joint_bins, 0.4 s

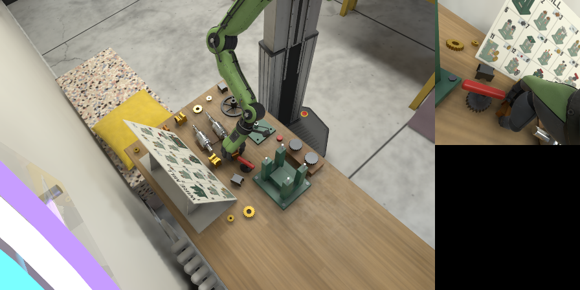R joints -25 39 90 -68 102, 255 -500 16, 0 2 -100, 7 -100 -2, 25, tips 16 27 124, 21 68 125, 3 66 126, -13 64 122. Torso joints 913. Base. Camera 766 -719 1071, -49 14 -86, 46 88 -11

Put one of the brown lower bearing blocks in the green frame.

119 138 147 116 137 28 128 128 128 128 128 128 128 128 128 128 128 128 128 128 128 128
